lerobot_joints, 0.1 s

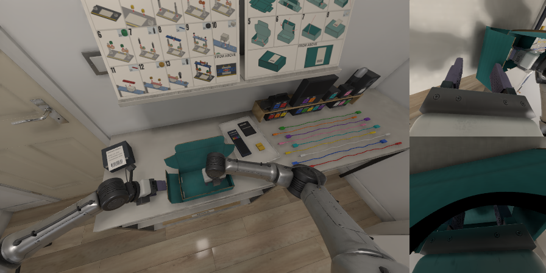R joints 48 32 -72 109 55 -95 69, 435 -109 15, 0 0 -100, 1 -100 0, 59. L joints 58 54 -82 121 71 -47 67, 433 134 80, 17 -59 -79, -1 -80 60, 56. Torso joints 391. Base. Head -14 54. Camera 231 -18 671, 57 -14 -81, -24 -97 0
{"right_j1.pos": 48.5, "right_j2.pos": 31.7, "right_j3.pos": -71.6, "right_j4.pos": 108.9, "right_j5.pos": 55.4, "right_j6.pos": -95.3, "right_j7.pos": 69.4, "right_grip.pos": 63, "left_j1.pos": 57.9, "left_j2.pos": 54.3, "left_j3.pos": -81.6, "left_j4.pos": 120.8, "left_j5.pos": 71.3, "left_j6.pos": -46.9, "left_j7.pos": 66.6, "left_grip.pos": 60, "t1.pos": 391.2, "forward.pos": 0.0, "left.pos": 0.0, "turn_left.pos": 0.0, "pan.pos": -13.9, "tilt.pos": 54.1}

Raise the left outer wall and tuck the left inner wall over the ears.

{"right_j1.pos": 47.8, "right_j2.pos": 31.7, "right_j3.pos": -72.2, "right_j4.pos": 108.2, "right_j5.pos": 54.4, "right_j6.pos": -94.1, "right_j7.pos": 68.9, "right_grip.pos": 63, "left_j1.pos": 56.5, "left_j2.pos": 51.4, "left_j3.pos": -81.0, "left_j4.pos": 117.9, "left_j5.pos": 78.0, "left_j6.pos": -43.5, "left_j7.pos": 61.6, "left_grip.pos": 67, "t1.pos": 390.2, "forward.pos": 0.0, "left.pos": 0.1, "turn_left.pos": 0.0, "pan.pos": -13.9, "tilt.pos": 54.1}
